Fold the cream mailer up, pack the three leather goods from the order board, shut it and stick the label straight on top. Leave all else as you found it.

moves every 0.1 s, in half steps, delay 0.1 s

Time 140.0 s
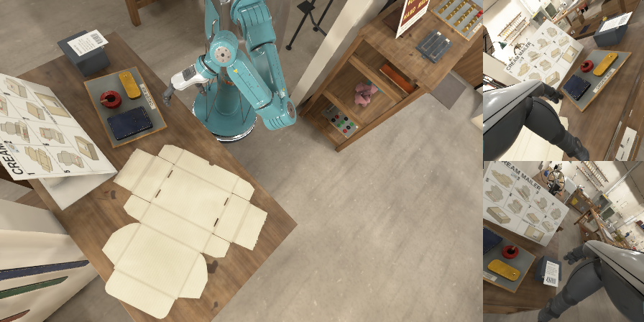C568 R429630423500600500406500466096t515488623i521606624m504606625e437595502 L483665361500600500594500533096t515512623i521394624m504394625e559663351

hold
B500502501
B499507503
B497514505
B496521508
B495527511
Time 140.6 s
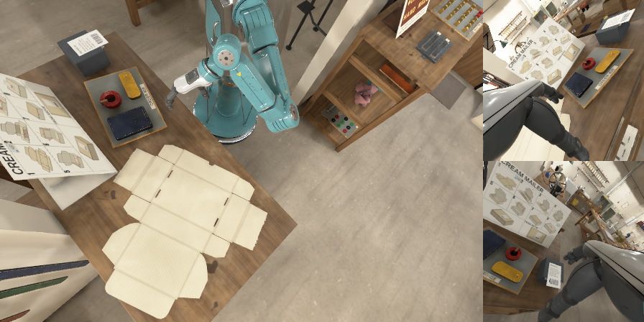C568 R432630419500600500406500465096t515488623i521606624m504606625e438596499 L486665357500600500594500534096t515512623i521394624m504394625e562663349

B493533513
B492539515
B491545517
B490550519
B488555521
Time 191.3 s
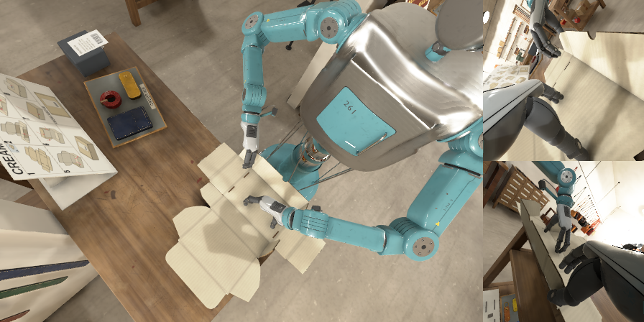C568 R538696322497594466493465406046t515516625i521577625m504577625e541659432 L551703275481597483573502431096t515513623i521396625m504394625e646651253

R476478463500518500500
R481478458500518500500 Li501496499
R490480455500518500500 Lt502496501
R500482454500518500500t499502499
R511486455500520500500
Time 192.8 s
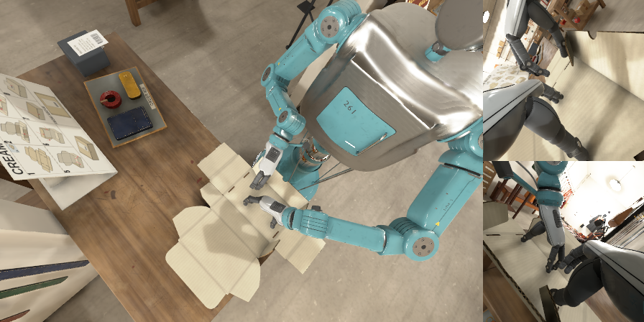C568 R549691301482594470452465419044t515518624i521577625m504577625e566683403 L551703275482597483573502431096t515513623i521395624m504394625e646651253

R519518507500510500500t501498501
hold
R496500499502498499500 Lt503494502
R467484494502486499500t501497500
R442472495500474500500 Lt503493502
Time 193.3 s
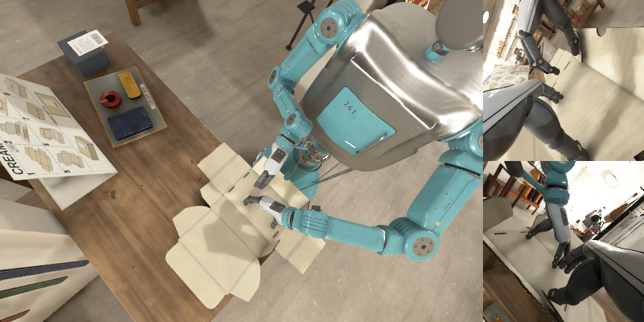C568 R552694303481594471448466422044t516518625i521577625m504577625e571685403 L551703275482597483572502431096t515513622i521395624m504394625e645651253

R430474505500470500500 Lm501499501
R431484519500470500500t499500500 Lt503492502
R440496535499470498500 Li501498500
R452504540499474498500 Lt503493501
R472504525500484500500 Lt503494501
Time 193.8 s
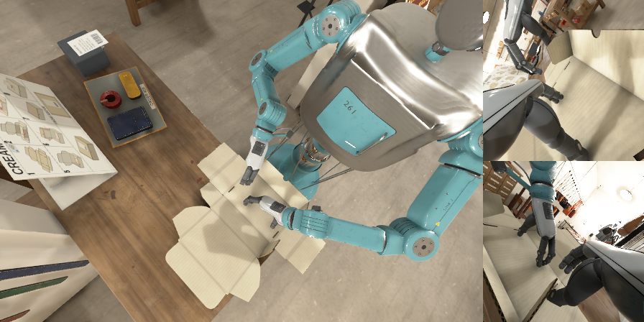C568 R537689306488594468469466411046t515516625i521577625m504577625e550675412 L551703275481597483572502431096t515513623i521394624m504393626e646651253

R490502507 Lt503495501
Lm500501500
hold
Li500502501
hold
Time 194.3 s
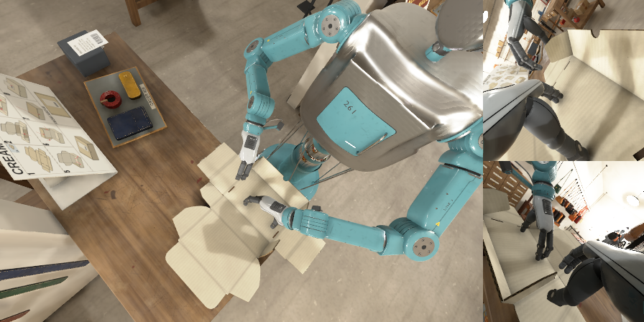C568 R533689309490594467475466409046t515516625i521577625m504577625e546670417 L551703275482597482572501431096t515512622i522392623m504393625e645651253

Lt502497501i500501500
R491498505 Lt500495502i500504501m500503500
R463486524497496499500 Lt500490503i500507502m500505501
R440476535496490499500 Lt500485504i500509503m500506501
R435482512494480500500 Lt501488503i500506502m500504501
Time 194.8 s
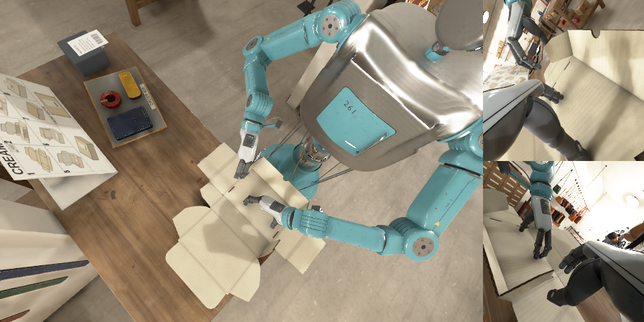C568 R531688311491594467476465409046t515516625i521577625m504577625e544668420 L551703275482597483572502431096t515513622i521396625m504394625e645651253

R442494480491470499500 Lt501491503i500503501m500502500
R447500464489468497500 Lt502496502i501501501m500499500
R446500462487468498500 Lt502498501i501500500
R446500462487468498500 Lt502499500i501500500m500498500
R446498460487466500500 Lt502500500
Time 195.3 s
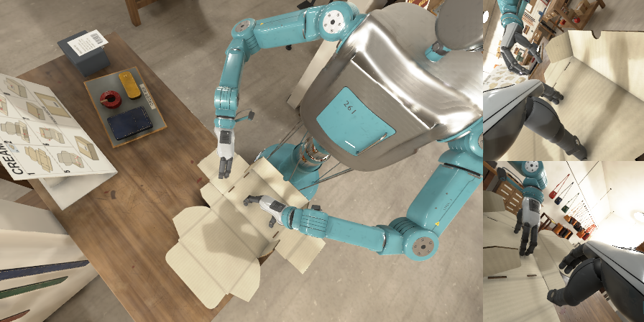C568 R514685307502590457501457410046t515516625i521577625m504577625e529654417 L551703275482597483572502431096t513509624i520396625m504396626e645651253

R450498459487466500500 Lt502501500i501500500
R450498459487466500500
R450502461487466500500 Lt502501500
R453508462489470499500
R465528469494480500500
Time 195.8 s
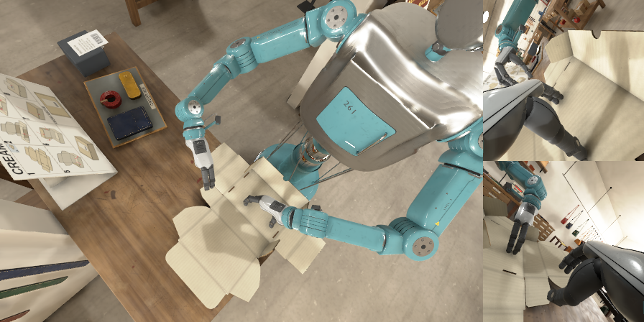C568 R503685298516585450525447419046t515516625i521577625m504577625e527656397 L551703275482597483573501431096t513509624i521395624m504396625e645651253

R476548476496490501500 Lm500498500
R482560483498494501500 Lt502502500
R488546487
hold
hold
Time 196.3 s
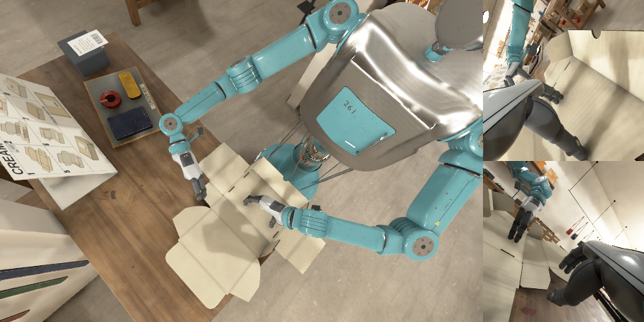C568 R497694291523582448534443425046t515516625i521577625m504577625e528650374 L551703275482597483572502431096t513510624i521395624m504395626e645651253

hold
hold
hold
hold
R497504499
hold
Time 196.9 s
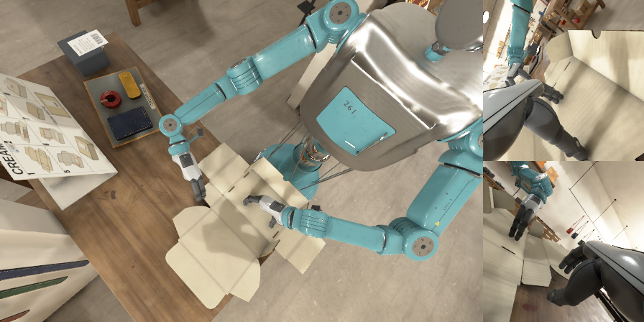C568 R497695292522583449534444424046t515516625i521577625m504577625e528650374 L551703275482597483572502431096t513510624i521395624m504395626e645651253

R499502498
hold
hold
R506512494
R513520488
R516518483
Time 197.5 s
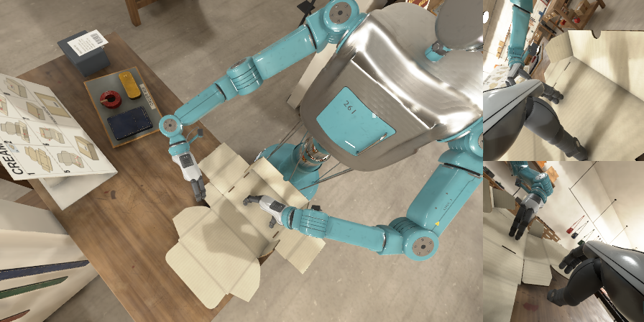C568 R497696291522583449534444424046t515516625i521577625m504577625e528650373 L551703275482597483572502431096t513510624i521395624m504394626e645651253

R516508483
R512498490
R510490497
R511478501504500501500
R516468499507500502500t501500499
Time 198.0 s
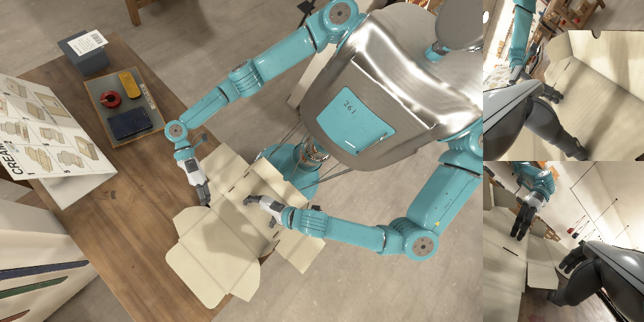C568 R501697288522583449534444424046t515516625i521577625m504577625e530653374 L551703275482597483572502431096t513510624i521395624m504394626e645651253

R524464497512500505500t501501499
R533462492514500506500
R542468487517500507500e484488528
R547474481519500509500t502501500e484482515
R547480475519500509500
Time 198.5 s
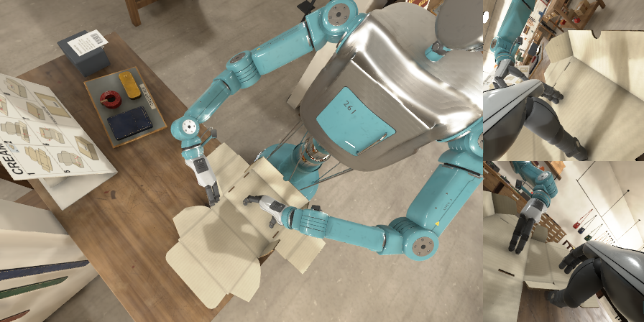C568 R509688287517590460537457417046t514516624i521577625m504577625e526652385 L551703275482597483572502431096t513510624i521395624m504394625e645651254

R545486469519500509500
R543494464521500508500t502502500
R539502458521500508500
R534512456514500506500t501502501
R529518458509500503500
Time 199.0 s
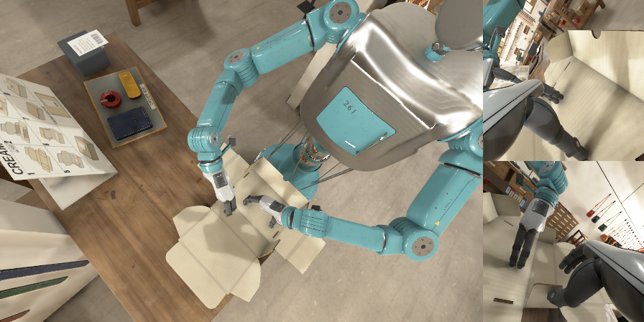C568 R521686279509597478539476411046t516516624i521577625m504577625e526648376 L551703275482597483572502431096t513510623i521395624m504394625e645651254

R524524461
R518528465
R512532471
R509534476
R505532484
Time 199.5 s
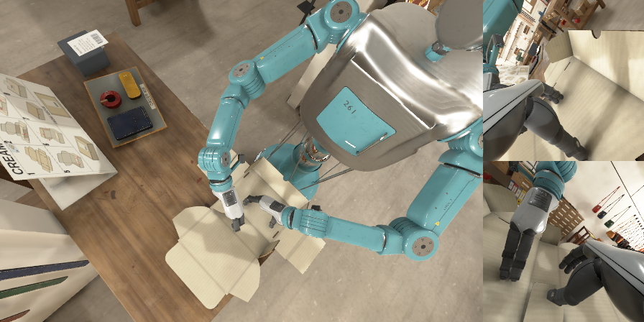C568 R526692271509598481539479411046t516517625i521577625m504577625e530649368 L551703275482597483572502431096t513510623i521395624m504394625e645651253

R503528489t500501499
R500518494
R499504498
R494482508
R489462520
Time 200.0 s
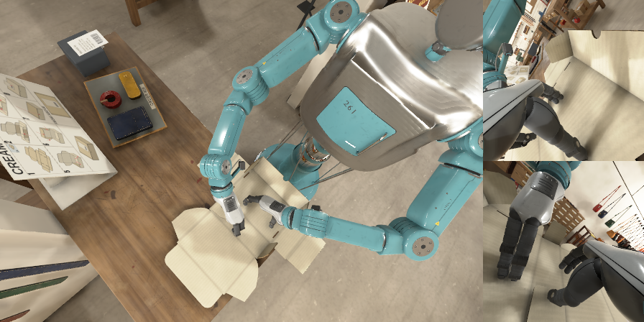C568 R527697269509598481539479411045t515517624i521577625m504577625e532650366 L551703275482597483572502431096t513510623i521395624m504394625e645651254

R482452535t500499500
R472456546
R464468553492500496500e472494559
R462482552485500492500
R473492534487500493500
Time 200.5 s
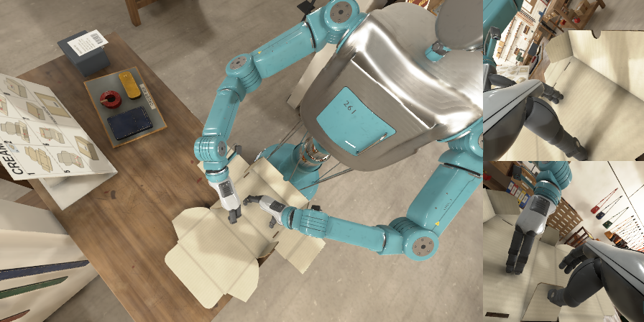C568 R521686278509597478539477411045t515517624i521577625m504577625e526648376 L551703275482597483572502431096t513510623i521395624m504394625e645651254

hold
hold
hold
hold
hold
hold
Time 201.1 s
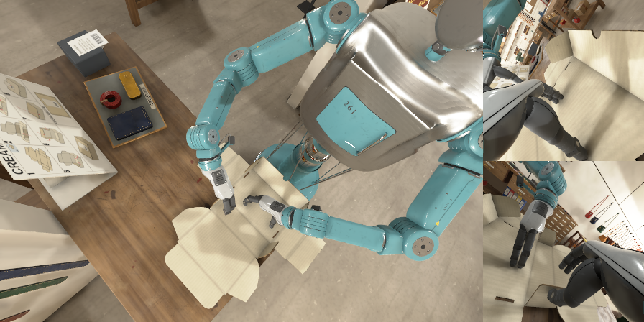C568 R518685282512596473538471412045t515517624i521577625m504577625e525649381 L551703275482597483572502431096t513510623i521395624m504394625e645651253

Re512516492
Re521528487
Re523530487
Re521524487
hold
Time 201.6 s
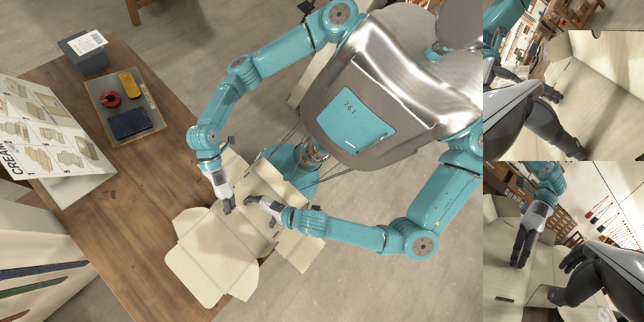C568 R518685282512596473538471412045t515517624i521577625m504577625e529653379 L551703275482597483572502431096t513510623i521395624m504394625e645651253

hold
hold
R481498533
R467494571497504499500
R477498589491514499500
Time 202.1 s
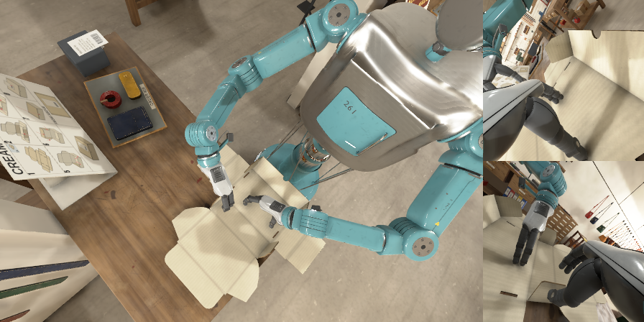C568 R515685289511595472537470412045t515517624i521577625m504577625e529656385 L551703275482597483572502431096t513510623i521395624m504394625e645651254

R500506588487524498500
R514510586484528496500
R518508585482528497500
R519508582482530497500
R519510582482530497500
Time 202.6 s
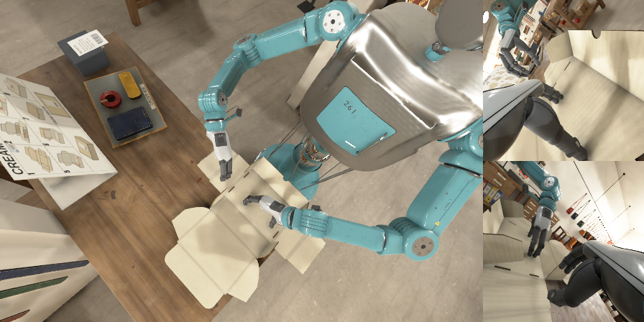C568 R517686312504590457515457411045t515517624i521577625m504577625e537662418 L551703275482597483572502431096t513510623i521395624m504394625e645651254

R519510582482528497500
R519512582482528497500
R520516580482528497500
R519526576484528496500
R513554550491520499500e567508542
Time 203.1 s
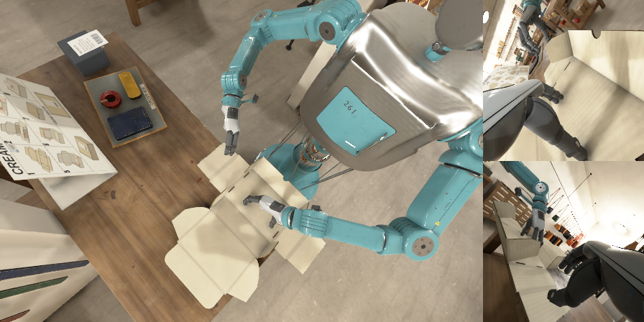C568 R522688331494583444493444418045t515517624i521577625m504577625e550660441 L551703275482597483572502431096t513510623i521395624m504394625e645651254

R507578523496510499500e554530504
R502560506
hold
R500504500
hold
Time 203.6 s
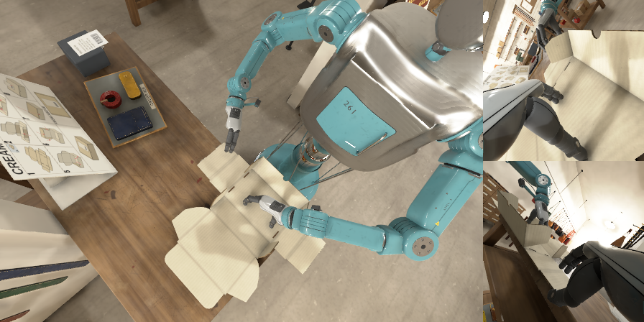C568 R523699336490581442487441420045t515517624i521577625m504577625e562663445 L551703275482597483572502431096t513510623i521395624m504394625e645651254

R499504498
R496512489
R494522481
R490518476
R490508474
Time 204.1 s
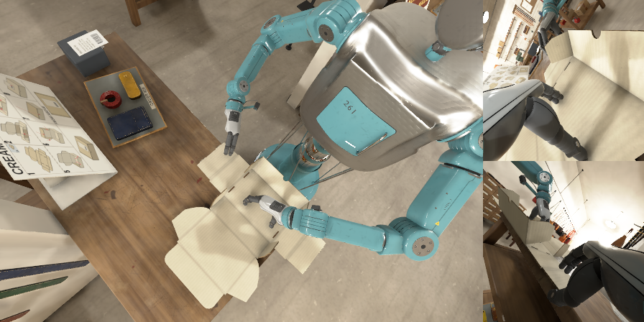C568 R523702334491581442487441420045t515517624i521577625m504577625e561665443 L551703275482597483572502431096t513510623i521395624m504394625e645651254

R492492481502498499500
R495478491504494499500
R496464493504492499500
R497458490504492501500t499500501
R500450485504490501500
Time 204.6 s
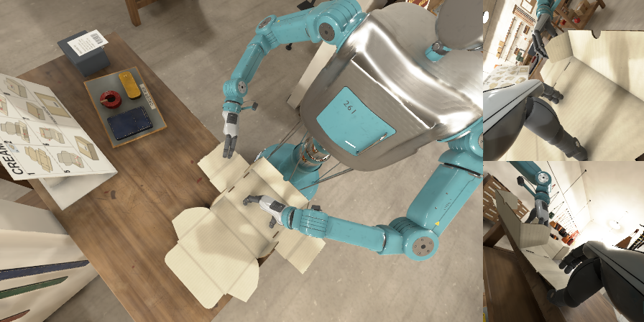C568 R521697330493582443490443418046t516516624i521577625m504577625e556664441 L551703275482597483572502431096t513510623i521395624m504394625e645651254

R506446479506488498500
R510440472506486500500t498503500
R518438463508484500500
R527440458508484500500t498504499 L505516496
R536446455508482500500t499504499
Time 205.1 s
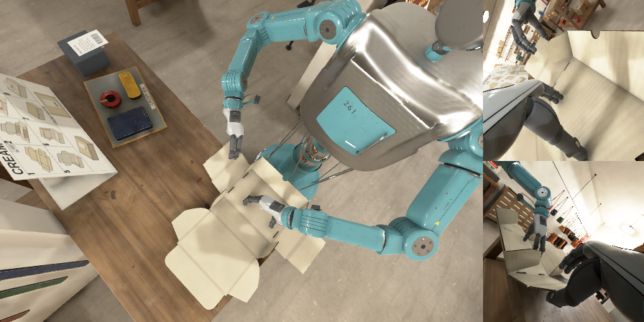C568 R525683324500586448500448414048t515514625i521577625m504577625e546660437 L551703275482597483573502431096t513510623i520395624m503394625e645651254

R546454452508482500500t500504499
R551462449509482501500
R553472448509482501500
R550484451506484500500
R530492470504490499500t501502500
